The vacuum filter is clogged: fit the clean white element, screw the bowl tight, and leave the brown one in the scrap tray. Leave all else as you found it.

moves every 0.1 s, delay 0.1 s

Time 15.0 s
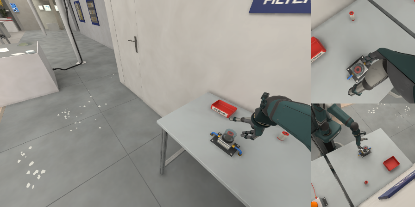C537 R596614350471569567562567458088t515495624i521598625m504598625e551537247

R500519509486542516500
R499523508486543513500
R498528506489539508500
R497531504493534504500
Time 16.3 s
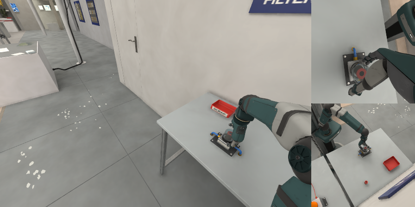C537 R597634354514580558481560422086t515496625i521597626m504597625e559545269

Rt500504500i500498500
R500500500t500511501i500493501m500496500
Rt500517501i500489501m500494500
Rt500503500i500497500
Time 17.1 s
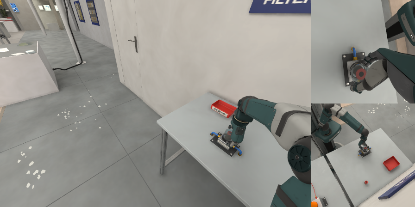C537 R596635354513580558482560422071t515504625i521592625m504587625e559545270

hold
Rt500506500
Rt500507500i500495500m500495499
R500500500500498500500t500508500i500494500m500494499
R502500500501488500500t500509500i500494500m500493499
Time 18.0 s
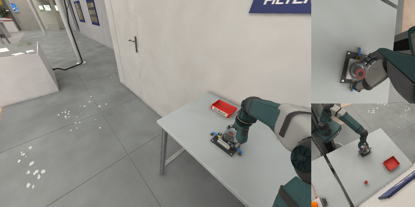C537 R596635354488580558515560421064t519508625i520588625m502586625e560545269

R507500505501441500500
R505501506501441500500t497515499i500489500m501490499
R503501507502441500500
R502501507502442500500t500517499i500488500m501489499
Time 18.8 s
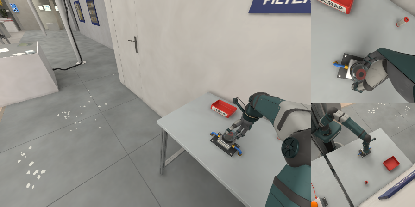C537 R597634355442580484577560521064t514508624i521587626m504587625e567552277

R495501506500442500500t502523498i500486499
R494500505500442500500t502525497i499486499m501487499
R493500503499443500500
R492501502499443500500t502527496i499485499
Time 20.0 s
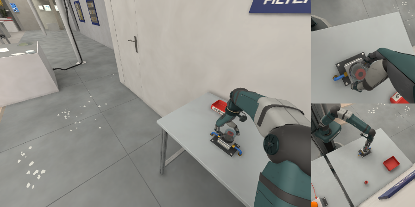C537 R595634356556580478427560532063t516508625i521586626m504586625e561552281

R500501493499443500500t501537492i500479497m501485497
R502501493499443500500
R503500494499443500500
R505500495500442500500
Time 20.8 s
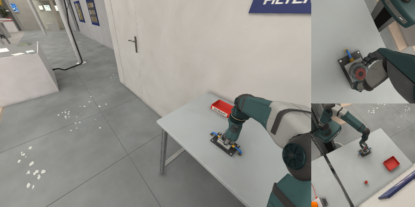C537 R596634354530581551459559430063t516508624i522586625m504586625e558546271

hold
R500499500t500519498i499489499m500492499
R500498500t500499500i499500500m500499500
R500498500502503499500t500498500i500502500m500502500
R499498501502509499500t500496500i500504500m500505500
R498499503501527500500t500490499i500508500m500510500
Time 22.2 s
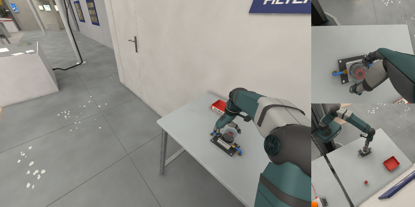C537 R595633355556580477426560529078t515500624i521593625m504593625e561552281

R505500504501560500500
R506500503500559500500
R507501502500559500500
R507500501500559500500
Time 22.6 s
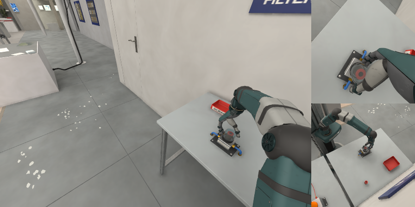C537 R596633356520580443473560575078t515501624i521593625m504593625e564556284

R507500499501559500500
R506500498501559500500
R505500496500559500500
R505499495500559500500
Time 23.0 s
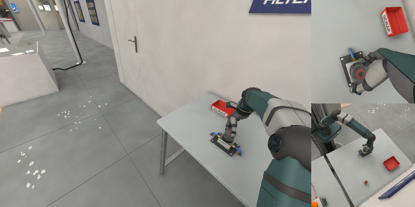C537 R597634356471580447539560570077t515501624i521593625m504593625e567556283

R504500494500559500500
R503500494500560500500
R501500493500560500500
R500499493500559500500
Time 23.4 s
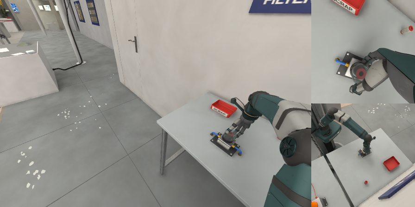C537 R597634355441580487578560517077t515501624i521593625m504593625e567552277

R498499493500559500500
R497500495500559500500
R495501495500559500500
R495500496500559500500
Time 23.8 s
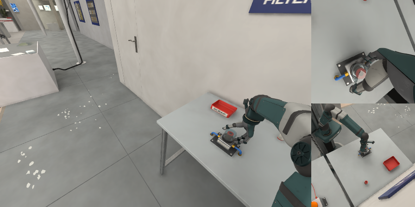C537 R597634354451580535565560453077t515501624i521593625m504593625e563547271

R494500496500560500500
R494501498500559500500
R494503500500555500500
R496502500499536500500
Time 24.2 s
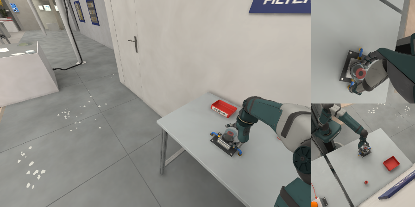C537 R596634354494580560508561421077t515501624i521593625m504593625e559545268

R498501500499515500500
hold
hold
Rt500506500i500494500m500495500
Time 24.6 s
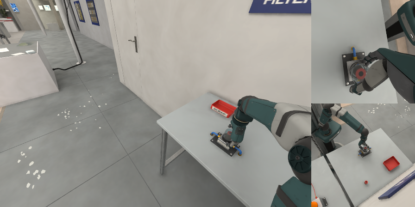C537 R596634354514580559482560422077t515501624i521593625m504593625e559545269

hold
Rt500506500i500494500m500495500
Rt500506500i500499500m500495500
Rt500501500m500495500
Rt500502500i500498500m500499500
Rt500506500i499495500
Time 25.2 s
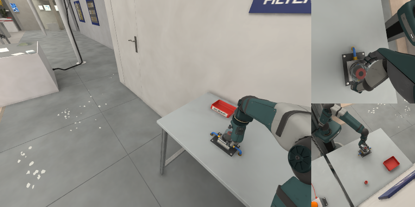C537 R596634354513580558482560422067t515506624i521589625m504587625e559545269

Rt500510500i499492500m500498499
R501500500500496500500t500512500i500491500m500496499
R503500500500476500500
R506500500500455500500t500512500i500491500m500495500
R507500502500443500500
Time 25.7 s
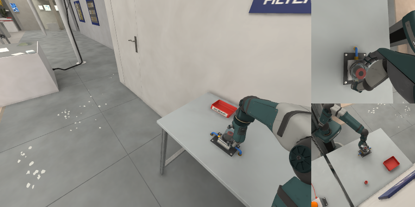C537 R596634354500580560499560420065t516508624i521588625m504587625e559545269

R507500503501440500500
R506500505501440500500
R505501506501440500500
R504501507501440500500
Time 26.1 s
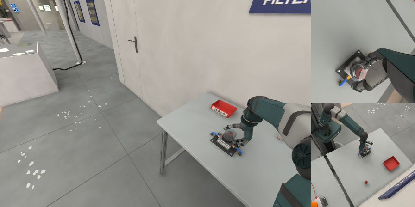C537 R597634354455580540559560446064t515508625i521588625m503587625e562546271

R502501508501440500500
R500500508501440500500
R499500508501440500500
R497501508501440500500
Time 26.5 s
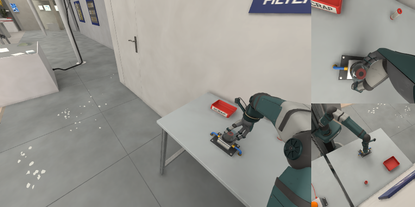C537 R597634355440580493579560509064t514508625i521588625m503587625e566550276

R496501507500440500500
R494500506500440500500
R493500505500440500500
R492500504500440500500
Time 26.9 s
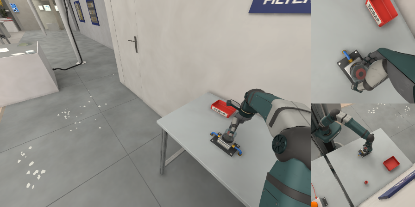C537 R597634356466580450545560566064t514508625i521587625m503586625e567555282

R492500502500440500500t502512499
R492501500500440500500
R492500499499440500500
R493500497499440500500
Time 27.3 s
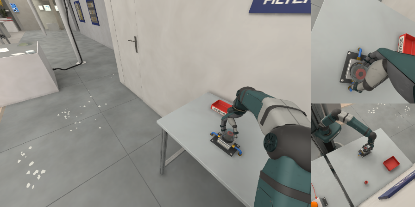C537 R596634356515580442480560578064t515507624i521586625m503585625e565556284

R493500496499440500500
R494500494499440500500
R496500494499440500500
R497500493499440500500
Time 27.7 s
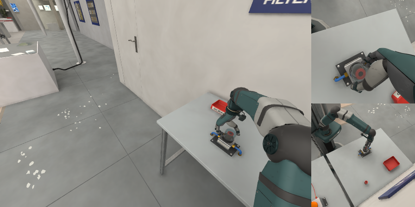C537 R595634355554580474429560536064t516507624i521586625m503585625e561553282

R499500493499440500500
R501500493499440500500
R503500493500440500500
R504500494500440500500t498512500m501497500
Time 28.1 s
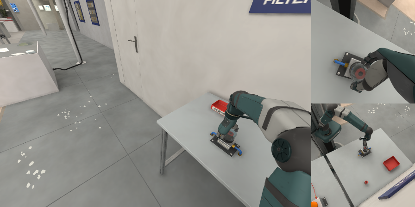C537 R595634355556580523426560469064t517507624i521586625m503585625e559548276

R505500495500444500500
R504500498500464500500
R502500500500486500500
hold
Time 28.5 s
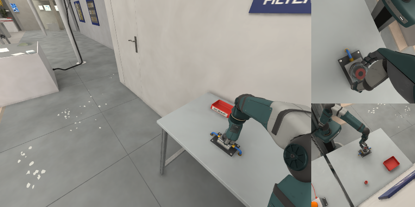C537 R596634354531580551459560431064t515507625i521586625m504586625e558545271

hold
R500499500t499509500i499495501m501497500
R500498501501501500500t500503500i500498500m500499500
R500498501501503500500t500499500i500501500m500501500
R499499501501508500500t500496500i500502500m500503500
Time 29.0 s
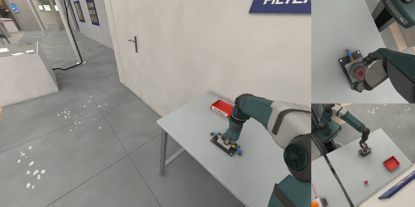C537 R596633354531580551459560431065t515508625i521588625m504587626e558545271

R497499502501527500500t500494500i500504500m500505500
R496500504500546500500t500494500i500505500m500506500
R496500506500557500500i499504500m500504500
R497500507500559500500i499501500m500501500
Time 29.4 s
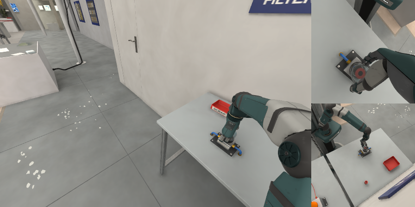C537 R595633355551580532433560457076t515502625i522593625m504593626e558546273

R499500506500560500500
R500501506500559500500i500499500
R502501506500559500500
R503500506500559500500
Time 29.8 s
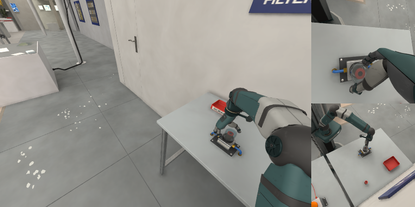C537 R595633355558580483423560521078t515500625i521593625m504593626e560551279

R504500506500560500500
R505500505501560500500
R506500503501559500500
R507500501500559500500
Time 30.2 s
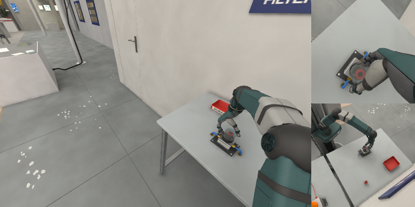C537 R596633356526580446466560572078t515500625i521593625m504593626e563555284

R507500500500559500500
R507500500500559500500
R506499498501559500500
R506500496501559500500
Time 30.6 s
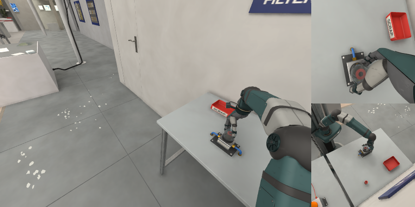C537 R597633356476580444531561573078t515500625i521593625m504593626e567556284

R505500495500560500500
R504500494500559500500
R503499494500559500500
R501499493500559500500
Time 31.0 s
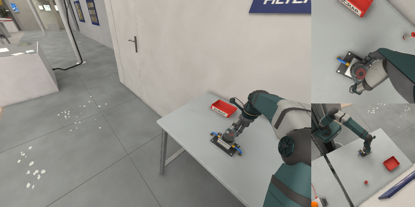C537 R597633355443580481576560525078t515500625i521593625m504593626e567553279

R499500493500559500500
R498500493500559500500
R497500494500559500500
R496500495500559500500
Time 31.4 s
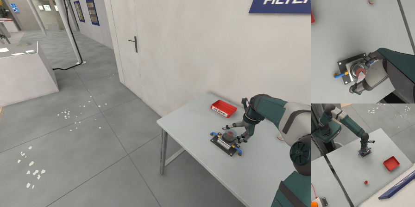C537 R597633354448580530569560460078t515500625i521593625m504593626e564548272

R495500496500559500500
R494500497500560500500
R493502498500560500500
R494503500499555500500
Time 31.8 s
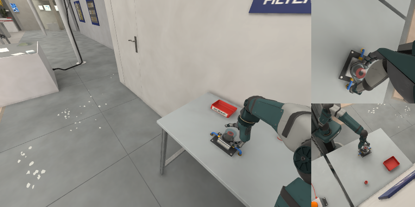C537 R596633354488580559516561422078t515500625i521593625m504593626e560545268

R496502500499536500500
hold
hold
R501500500500500500500
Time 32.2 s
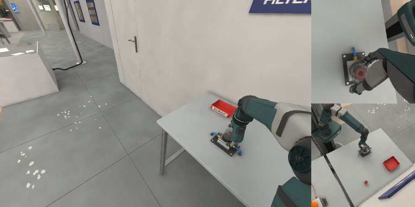C537 R596634354513580559482560422078t515500625i521593625m504593626e559545269

hold
Rt500504500i500495500m500495500
hold
Rt500504500i500495500m500495500
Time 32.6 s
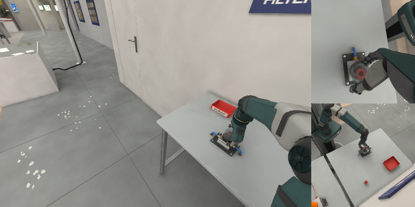C537 R596634354513580559482560422074t515502625i521591625m504590626e559545269

Rt500504500i501500500m500495500
Rt500504500i500500501m500500499
Ri500501500
Rt500501500i500496500m500498499
Rt500505500i500493500m500496500
Rt500509500i500490500m500495500
Ri500492500
R500499500500496500500t500510500i500491500m500495500
R503499501500476500500
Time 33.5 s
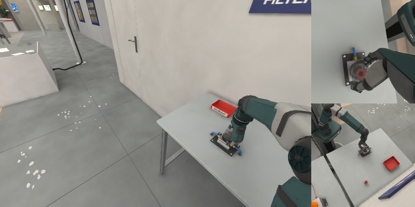C537 R596634354513580558482560422066t515507625i521589625m504587625e559545269

R506499501501455500500
R507500502501443500500i499491500
R507500504501440500500
R506500505501439500500
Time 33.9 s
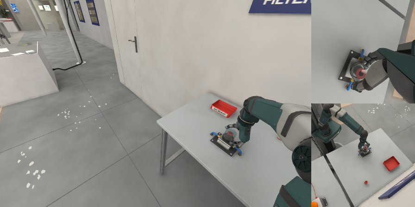C537 R597634354476580555531560426066t515508625i521589625m503587625e560545269

R505500506501439500500
R504500507501439500500
R502500508501440500500
R500500508501440500500
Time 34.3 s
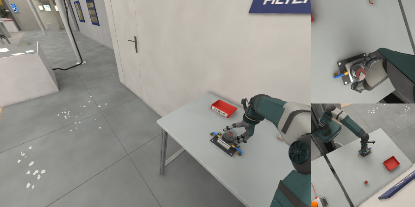C537 R597634355442580517576560476066t515507625i521589625m503587625e565548273

R499500508501440500500
R497500508501440500500
R496500507500440500500
R494499506500440500500
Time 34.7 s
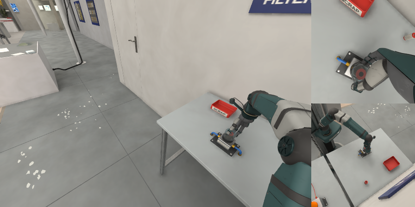C537 R597634356449580469568560542065t515507625i521588625m503587625e567553279

R494500504500440500500
R493500503500440500500
R493500502499440500500
R493500500499440500500
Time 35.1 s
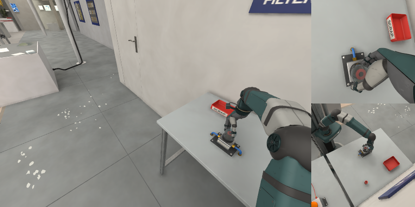C537 R596634356490580441513560579065t515507625i521587625m503586625e566556284

R493500499499440500500
R493499497499441500500i500495500m501497500
R494499496499441500500
R495500495499440500500
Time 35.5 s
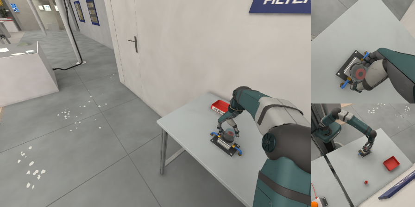C537 R596634356538580454450560562065t516506625i521587625m504586625e563555284

R496500494499440500500t498511499i500494500
R498500493499440500500
R500499493499440500500
R501500493499440500500t496510500
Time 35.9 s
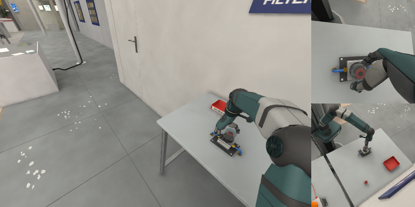C537 R595633355560580498420560503065t517507624i521587625m504586625e560551279

R503500494500440500500
R504500494500440500500
R505500496500444500500
R503500498500464500500
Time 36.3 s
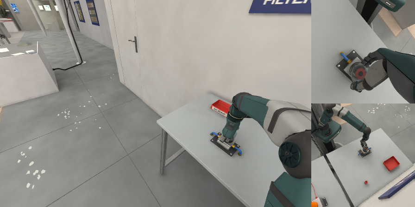C537 R596633354541580544445560442065t516507625i521588625m504587626e558546273

R501500500500485500500
hold
hold
R500499501501501500500t497507500i500495501m500497500
R500498501501502500500t499502500i500498500m500499500
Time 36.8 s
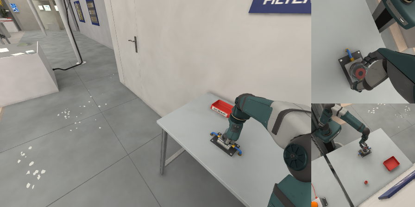C537 R596633354530580551460559430065t516507625i521588625m504587626e558546271

R500498501501504500500t500499500i500501500m500501500
R499498501501509500500t500496500i500503500m500503500
R497499502501527500500t500494500i500504500m500504500
R496500504500547500500
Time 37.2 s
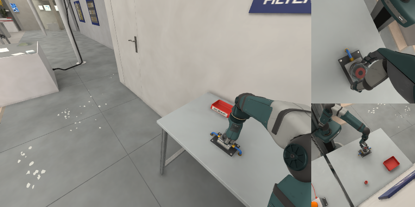C537 R596633354533580550456560433068t516506625i522591625m504589626e558546271

R496501505500557500500m500503500
R498500506500560500500t499499500i499500500
R499500506500560500500
R500500507500559500500t499499500
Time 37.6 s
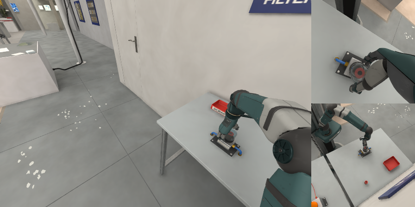C537 R595633355558580515423560480076t516502625i522593625m504593626e559548276

R502501507500559500500
R503500506500559500500
R504500505500560500500
R505500504501560500500
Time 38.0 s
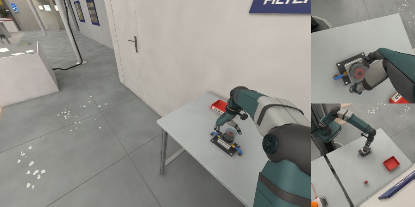C537 R595633356550580466434560544077t515501625i521593625m504593626e561553282

R506500503501559500500
R507500502500559500500
R507500500500559500500
R507500499500559500500
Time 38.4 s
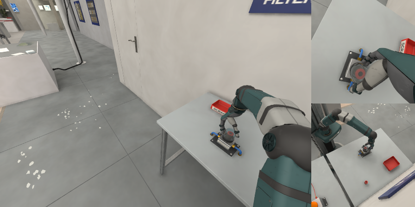C537 R596633356508580440490560579077t515501625i521593625m504593626e565556285

R506500497501559500500
R506500497501559500500
R505500495500559500500
R504500494500559500500
